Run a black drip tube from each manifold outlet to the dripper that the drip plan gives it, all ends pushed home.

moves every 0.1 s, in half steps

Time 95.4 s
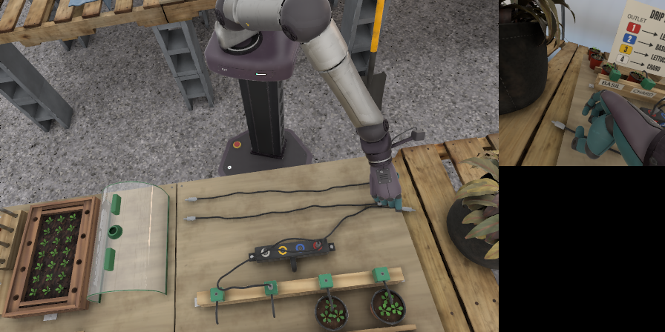C560 R581725341537592493493495400013t517528606i518567608m506544574r490540566l479539560e515607395

R550558514509480511500
R528544509
R512526506
hold
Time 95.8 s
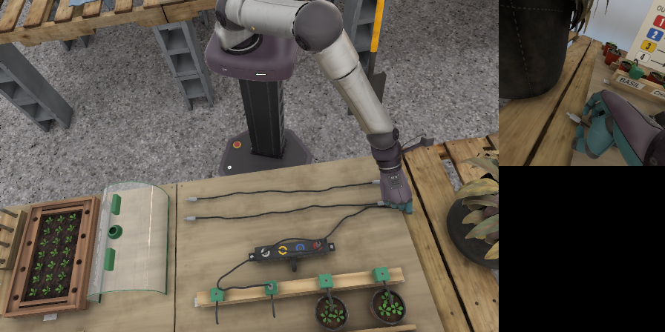C560 R587733343533594500501499400013t517528606i518567608m506544574r490540566l479539560e521614395

hold
R500500503
hold
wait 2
R497502500497506503500
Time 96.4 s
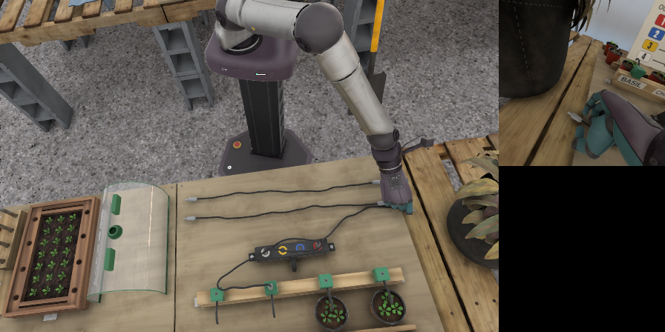C560 R588734343533594500501499400013t517528606i518567608m506544574r490540566l479539560e521615395

R499506496493512508500
R500512490489522512500
R503516487487526516500
R501522489487526516500
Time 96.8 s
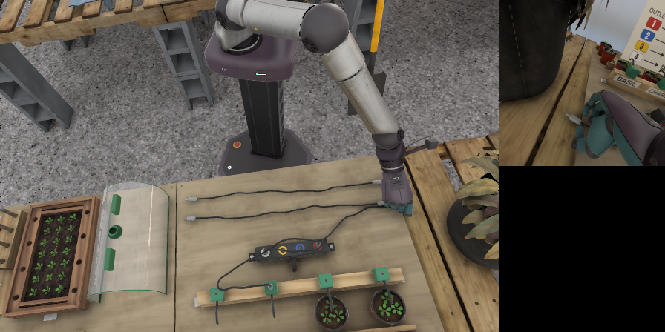C560 R588736341528596493493495400013t517528606i518567608m506544574r490540566l479539560e525617397

R502524490490522513500t500505500i500495500
R502530493493514508500
R505532493i500495500
R503526497i501495500
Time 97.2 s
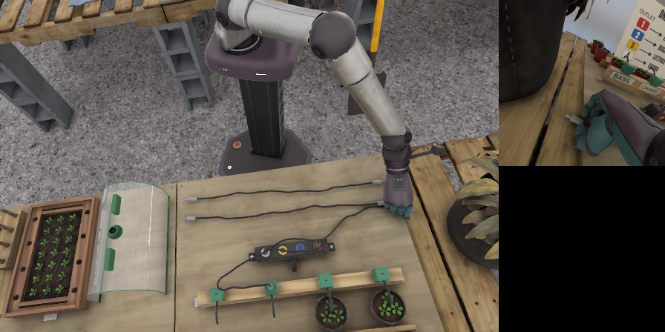C560 R588740339522597487484490402006t517532606i518562608m506543574r490540566l479539560e530624398

Rt500501500i501495500
Rt500501500i501495500
Rt500503500i500495500
Rt500499500i500499500
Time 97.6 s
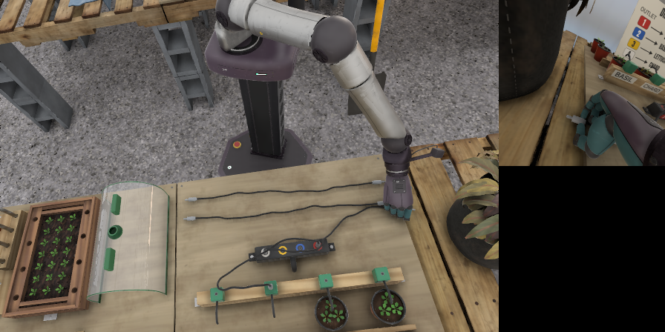C560 R589742339522597486484490402002t517533606i519557609m506543574r490540566l479539560e530626398

Rt500502499i500498498m500500499r500500499l500500499
Rt501504497i501496496m500500497r500500497l501500497
Rt501506497i501495496
Ri501495498m500500497r500500497l501501497
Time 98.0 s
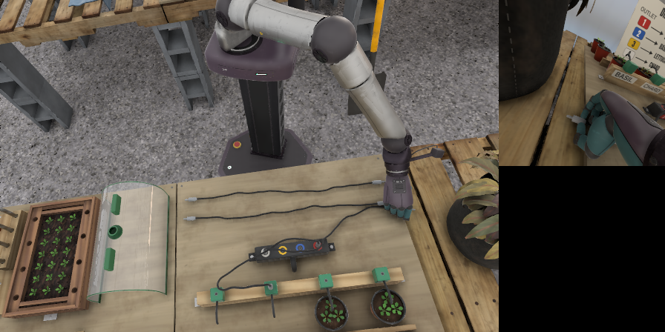C560 R589742339522597486484490402001t518534606i519556607m507544572r490540564l479539558e530626398

Rt500505498i501494498m500500497r500500497l501501497
R498494501t500507497i501493497m500500497
R498476501498500501500t501513494i502488493m500500497r500500497l500500498
R498452501498498504500t502517491i503484490m500500497r500501497l500500498
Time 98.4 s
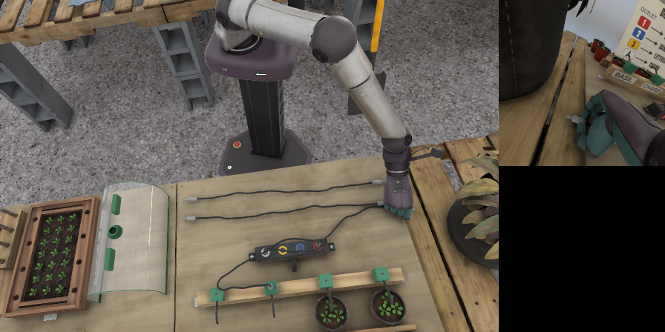C560 R589742339522597486484490402000t517535606i519556607m507544568r490540561l479540555e530625398

R497422500498496510500t502517490m500500497l500500498e492444512
R496398498497494515500t502518489i501483489m500500497r500501498l500501498
R489378493495492522500t502514492i502486491m500500497r500501498
R484364490493490529500t501509495i501490494r500501498l500501498
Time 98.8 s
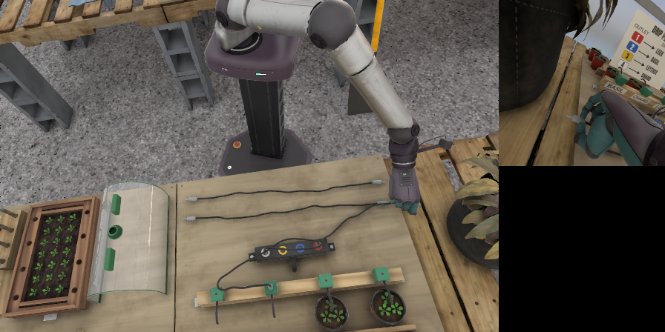C560 R588731338517597485486487402000t517535606i519556608m507544565r490541558l479540552e528615400

R479358484492488535500t501508496i501491495m500501498
R475354482492486535500t501509496r500501499l500501499
R472354479492486538500t501511495i502489494
R468356477492486538500r499502499
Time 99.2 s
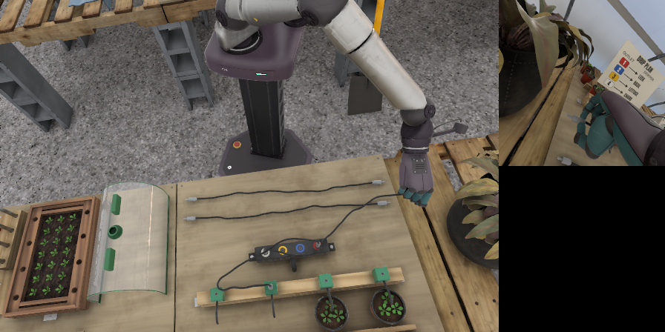C560 R585709335501598482495482402000t517535606i519556608m507545562r490542556l478541551e523602403

R465358472492486538500
R460360470492486535500i501489493
R455362467492488535500e466446522
R450366463491488536500e469452522
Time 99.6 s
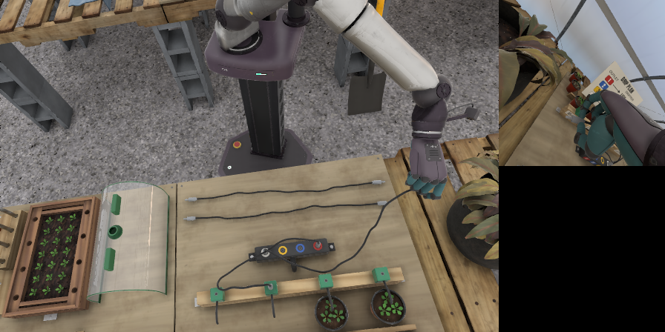C560 R579687330483596477507478403000t517535606i522555608m507545562r490543556l478542551e516593406

R445370457491488536500t502509495i498492495e470456520
R438376452491486536500
R430384446491486536500
R422392439492486538500
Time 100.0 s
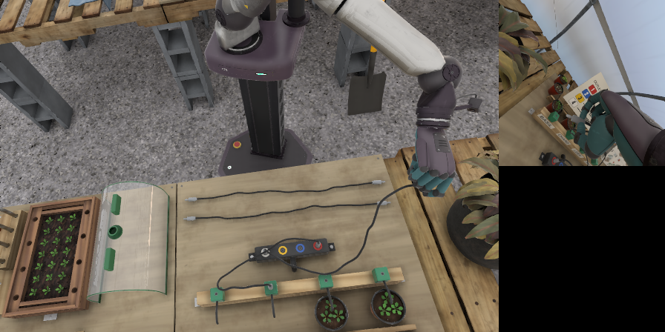C560 R570667323467590471518476405000t518535606i520555608m507545562r489543556l478542551e511586408

R416402434492486538500
R409412429491488536500
R403424424491488536500t502511495i501490494
R397436421491488536500t502513494i501488493
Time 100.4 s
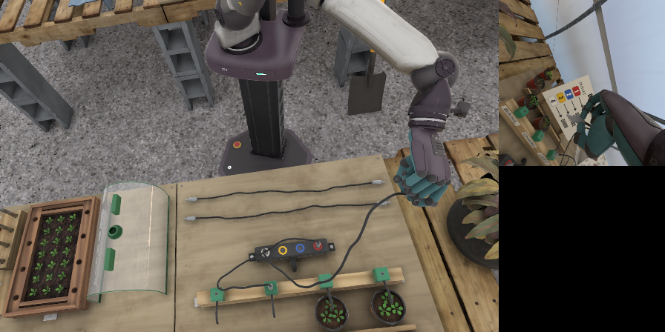C560 R556652312453580464530476408000t518535606i520555608m507545562r489543556l478542551e505582408

R394450416491486536500t502514492i502487492
R391466416492486535500t502516491i503485490
R390492414492486535500t502518489i501483488
R392520418491486536500t503518489i503483488
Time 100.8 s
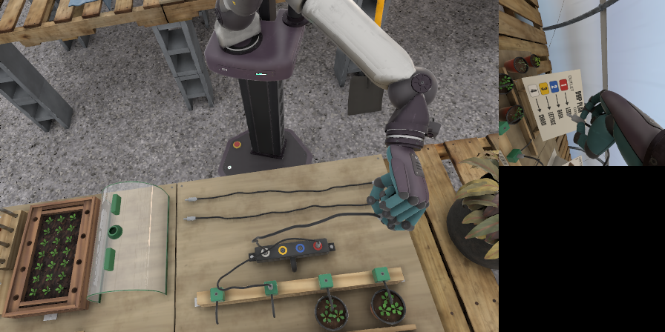C560 R537644297440567456542480411000t518535606i519555608m507545562r489543556l478542551e499581406

R404558426491486536500e499532467
R420590439491486536500
R443618458491486536500
R461634475491486536500
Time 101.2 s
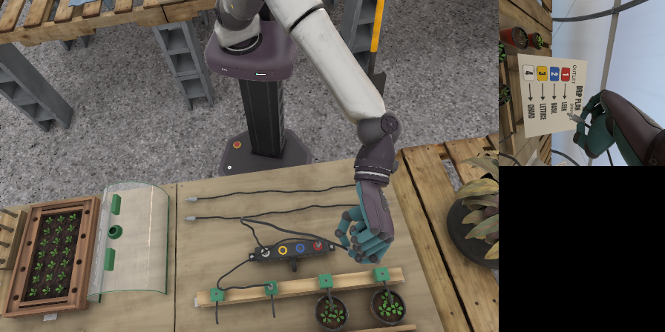C560 R523655285432552449552485416000t519535606i519555608m507545562r489543556l478542551e499587400

R477646488491486536500t501514492i503486491
R485650494492486535500t501510495i502491494m500501499
R492652499492486535500t501508496i502492495m500501500
R496648501491486533500
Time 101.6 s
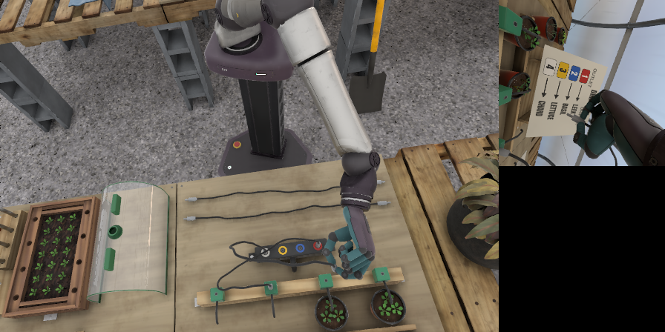C560 R520674283427538443559491420000t518535606i519555608m507545562r489543556l478542551e506600393

R495636504491488530500
R498622504492490525500
R498596504494492518500
R498572504
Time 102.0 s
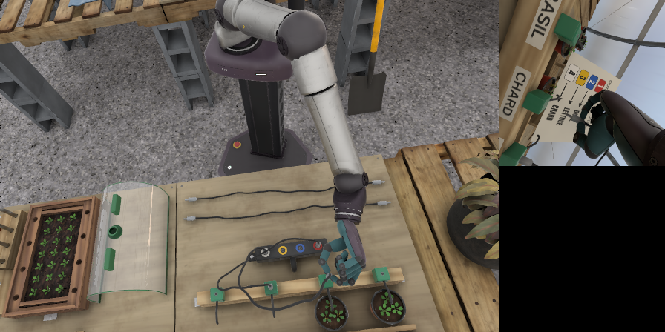C560 R520697283426523437565499424001t519535606i520555608m507546562r489543556l478542551e512616389

R498544504499496506500
R498522504500498503500
hold
hold
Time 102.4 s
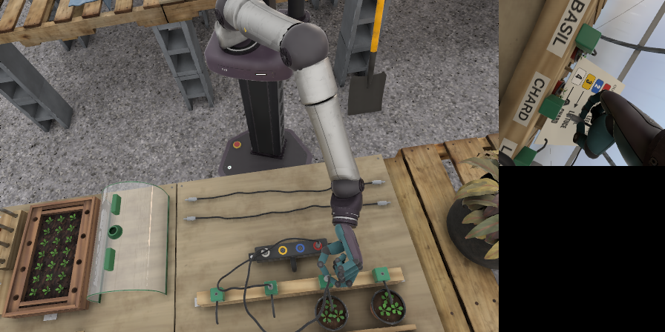C560 R520703283426521435566500425001t519535606i520555608m507546562r489543556l478542551e514620388

hold
hold
hold
hold
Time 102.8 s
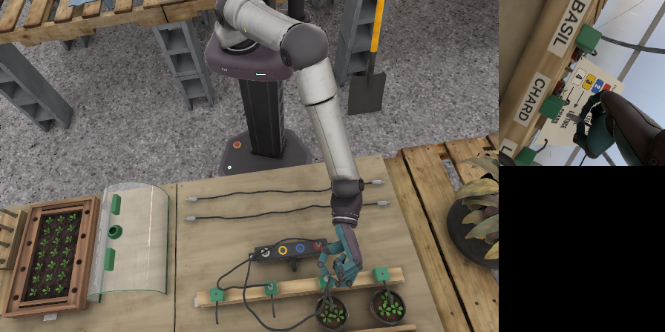C560 R520703283427521435566500425001t519535606i520555608m507546562r489543556l478542551e514620388

hold
hold
R500500503
R500506503501500494500
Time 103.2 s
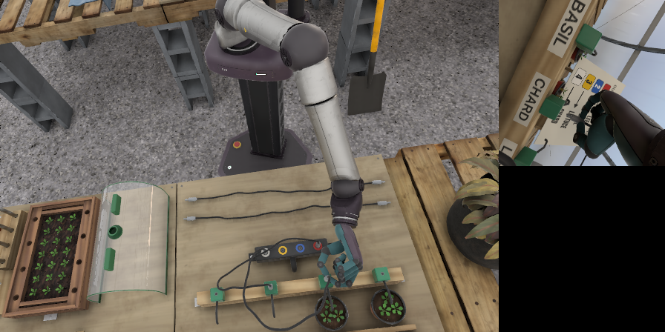C560 R520703283427521435566500425001t519535606i520555608m507546562r489543556l478542551e514620388

R499514506501500492500
R499518506501500492500
R498520504
R500518503
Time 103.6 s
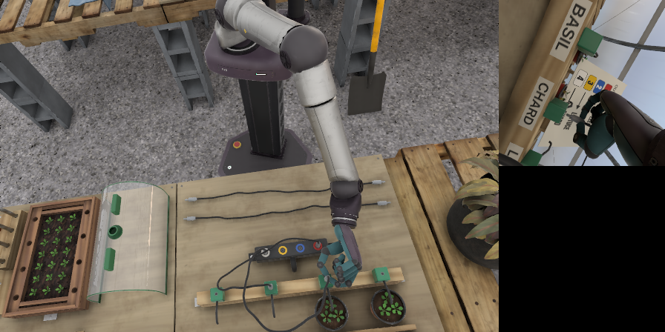C560 R520705283427523435566498425001t519535606i520555608m507546562r489543556l478542551e513622387

R500514503
R500510503
R498506504
Rt501510495i501489494
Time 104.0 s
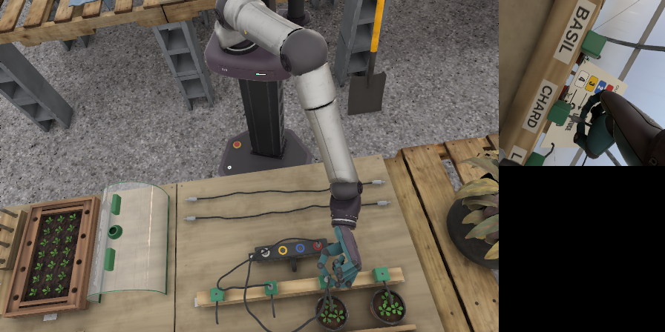C560 R520707283427524435566497425001t518535606i520556608m507546562r489543556l478542551e513623387

Rt502512494i502488492
Rt502514493i502486491
Rt503516491i503485489
Rt503517490i504483488
Rt503518489
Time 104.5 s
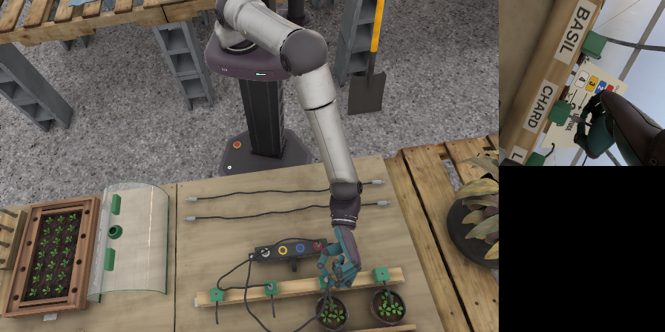C560 R520708283427524435566498425000t518535606i519555608m507546562r489543556l478542551e513623387

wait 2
R497510505
R493518508i504482487
R491528508
R491532508
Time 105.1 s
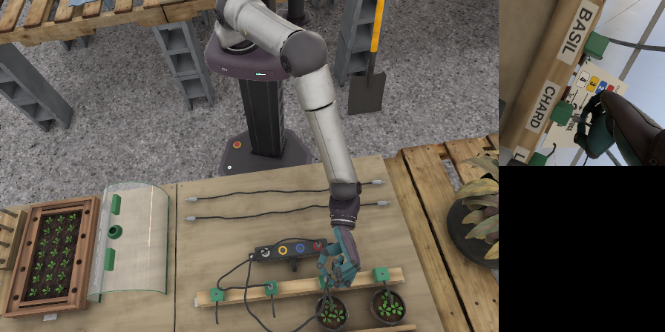C560 R520709283427524435566497425000t517535606i519556608m507546562r489543556l478542551e514624386

R492534506
R496534508
R498532510
R500528513
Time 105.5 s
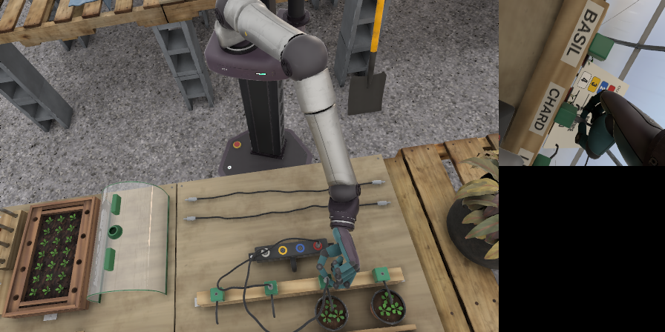C560 R520711283427523435566496425000t516536606i519556608m507546562r489543556l478542551e514627386

R499528511
R496526511
hold
R495524509
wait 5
R498514507
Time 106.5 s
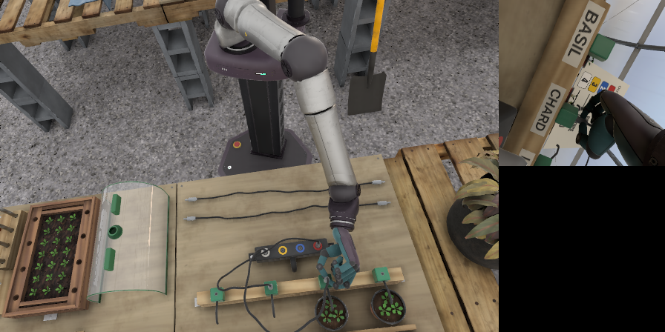C560 R520711283427523435566496425000t514536605i518556609m507546562r489543556l478542551e514627386

R499506506
R501500504
R501496504t504514492i503486490
R501496504t501505498i501495498
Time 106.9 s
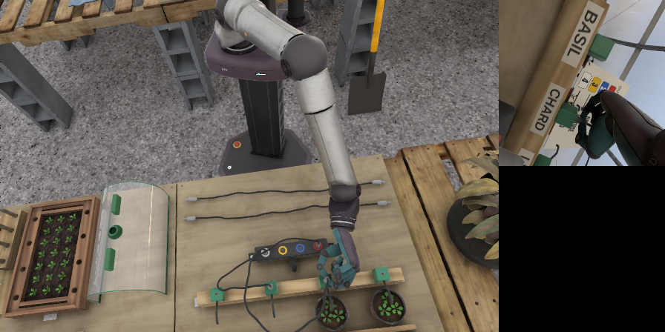C560 R520711283427524436566497425000t516536606i519556609m507546562r489543556l478542551e514626386

Rt499499500i500501500
Rt499497501i499503500
Rt499495501i499505500
Rt501492501i499509499m500499505r500498504l500498504
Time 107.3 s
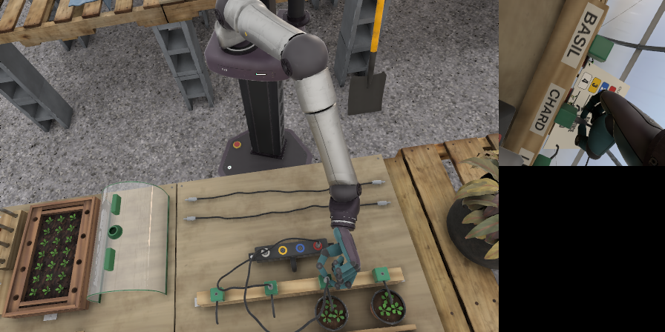C560 R520711283427524436566498425005t515533607i518559609m507546562r489543556l478542551e514626386

Rt502495500i499506499m500499506l500499503
Rt503500499i500503499m500498508r500498507l501498506
Rm500499507r500499504l501499503
hold
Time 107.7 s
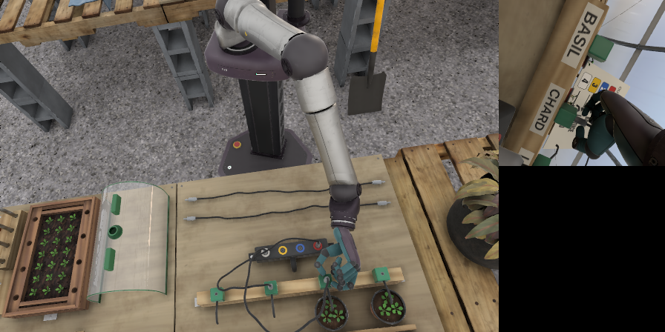C560 R520711283427524435566498425010t517529606i518565608m507543571r490541562l478539556e514626386

Rm500500503r500500502l500500502
hold
Rr500500502
Rr500500502l501500502
hold
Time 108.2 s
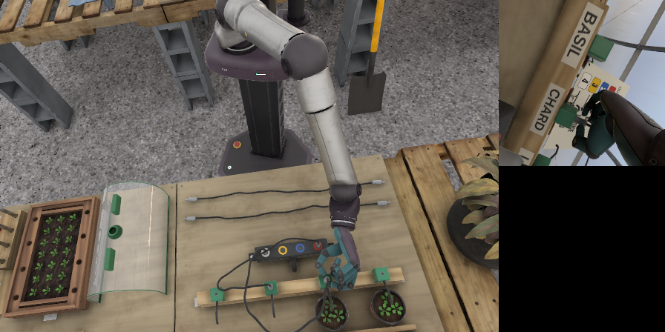C560 R520711283427524436566498425009t518530606i518565608m507543574r490541565l479539559e514626386

R501496504t500497500i500502500
R513492516
R529484533500502497500
R543470556501504494500
R552458577504506492500
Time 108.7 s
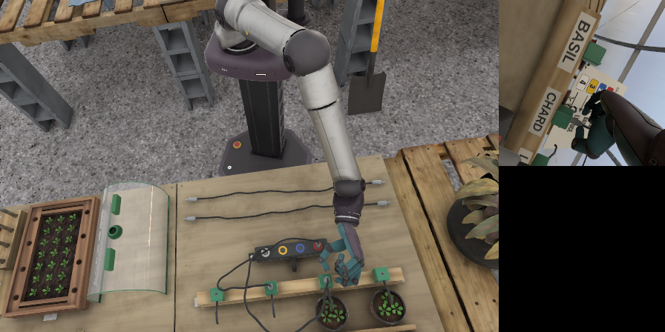C560 R524709287427525436565497424013t518527606i518566608m507543574r490541566l479539559e516623388

R551450598504510489500
R549448615507512487500
R542452628509514485500
R533456636507514484500
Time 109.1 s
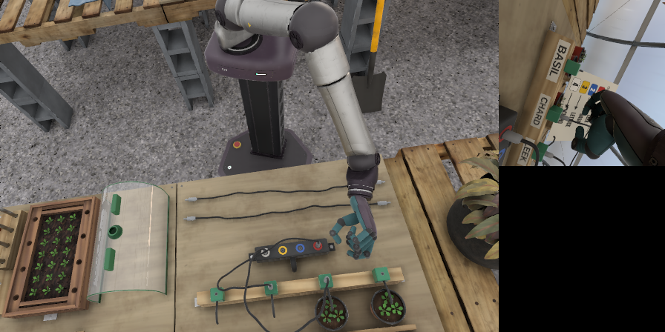C560 R532702303426532441561495421013t518527606i518566608m507543574r490541566l479539559e519611394

R515460640507516484500
R496466642507516484500
R474470639509516482500
R451476633510516484500
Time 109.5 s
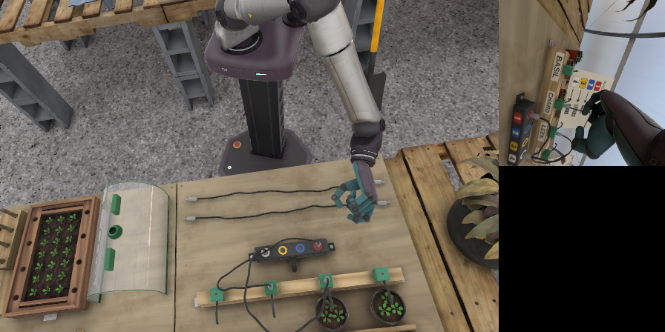C560 R533697324425541448555493417013t518527606i518566608m507543574r490541566l479539559e518599402

R425484620509516482500
R401490603507516484500
R382496583507516484500
R368500563507516484500
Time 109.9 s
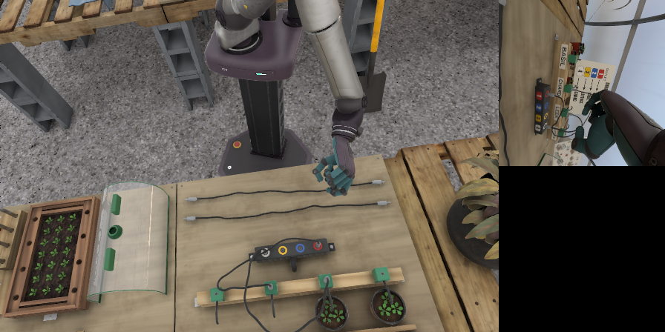C560 R523695340426549454549492413013t518527606i518566608m507543574r490541566l479539559e512588407

R359504545510516484500
R353508529510516484500
R352510514509516482500
R352512504507516484500
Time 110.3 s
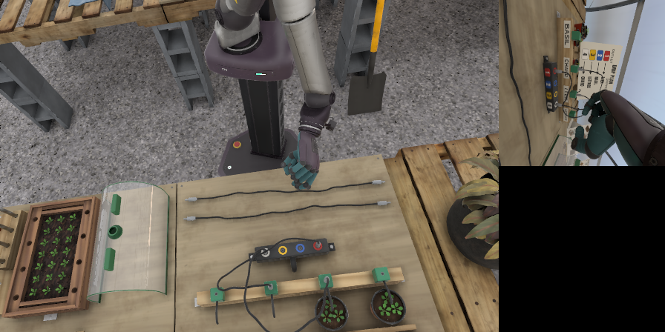C560 R499697347427558464540492409013t518527606i518566608m507543574r490541566l479539559e502582407

R351514494507516484500
R353516490509514482500
R354518485509514482500
R354520482509514482500
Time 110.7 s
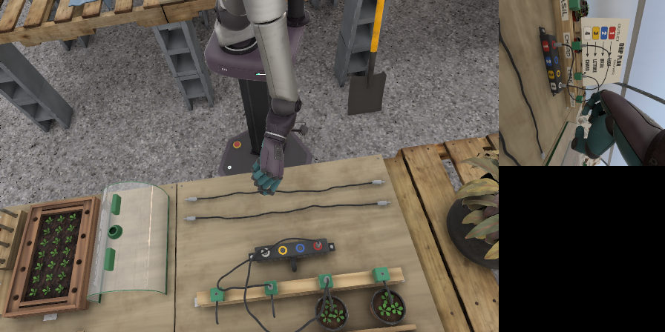C560 R476699346431566472532493405013t518527606i518566608m507543574r490541566l479539559e490579405

R354524479509514482500
R355526476507514484500e407508477
R356532475507514484500e403516476
R359538475507514484500e402522474
